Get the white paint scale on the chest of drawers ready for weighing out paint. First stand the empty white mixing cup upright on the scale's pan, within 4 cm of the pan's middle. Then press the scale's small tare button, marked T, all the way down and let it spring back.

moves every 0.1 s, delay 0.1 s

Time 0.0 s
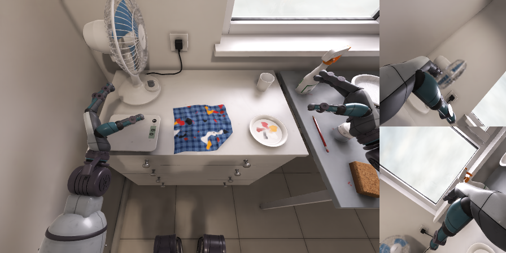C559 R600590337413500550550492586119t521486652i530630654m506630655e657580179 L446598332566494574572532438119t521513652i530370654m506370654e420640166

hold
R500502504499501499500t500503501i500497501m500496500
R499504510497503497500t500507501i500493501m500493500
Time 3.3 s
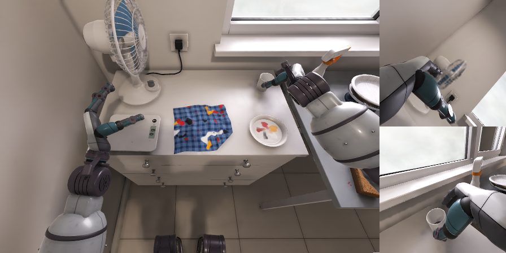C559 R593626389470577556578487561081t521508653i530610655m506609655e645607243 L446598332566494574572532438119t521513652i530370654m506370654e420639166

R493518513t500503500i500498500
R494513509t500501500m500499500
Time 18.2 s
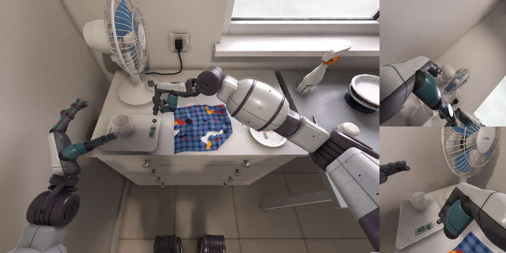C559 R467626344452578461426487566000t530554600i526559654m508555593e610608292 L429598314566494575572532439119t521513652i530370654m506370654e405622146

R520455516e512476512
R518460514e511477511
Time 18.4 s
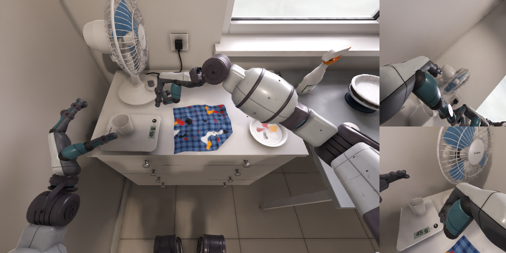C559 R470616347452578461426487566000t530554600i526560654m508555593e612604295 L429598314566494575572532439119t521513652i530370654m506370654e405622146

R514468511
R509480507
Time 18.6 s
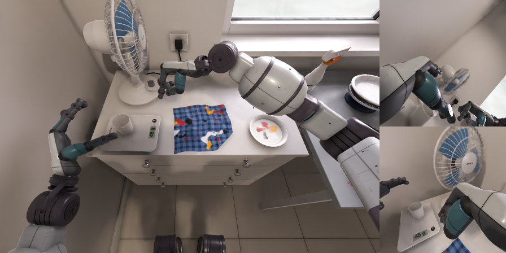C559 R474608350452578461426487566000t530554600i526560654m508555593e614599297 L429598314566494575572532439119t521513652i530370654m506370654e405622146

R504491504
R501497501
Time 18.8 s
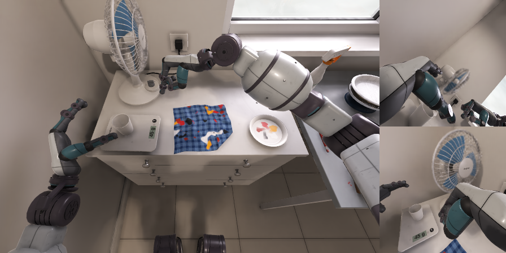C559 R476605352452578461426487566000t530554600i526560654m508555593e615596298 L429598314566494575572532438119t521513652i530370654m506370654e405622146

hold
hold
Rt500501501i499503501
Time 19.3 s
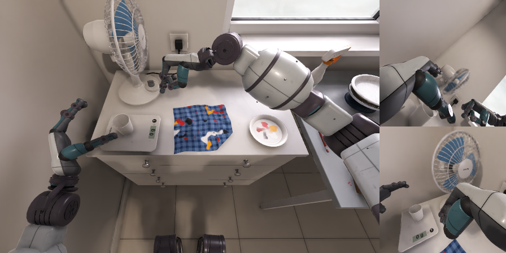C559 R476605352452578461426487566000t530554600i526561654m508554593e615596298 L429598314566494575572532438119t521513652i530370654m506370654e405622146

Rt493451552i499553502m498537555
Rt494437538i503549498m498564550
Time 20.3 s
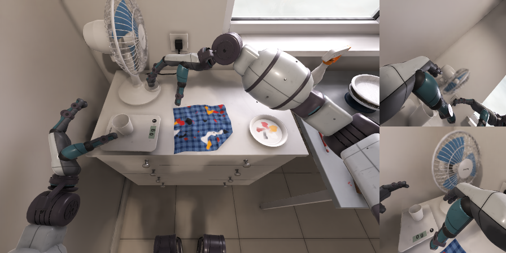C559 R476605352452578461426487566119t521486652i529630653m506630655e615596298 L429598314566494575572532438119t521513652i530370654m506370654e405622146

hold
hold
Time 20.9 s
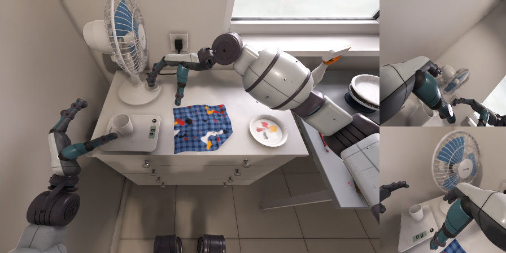C559 R476605352452578461426487566119t521486652i529630653m506630655e615596298 L429598314566494575572532438119t521513652i530370654m506370654e405622146

done
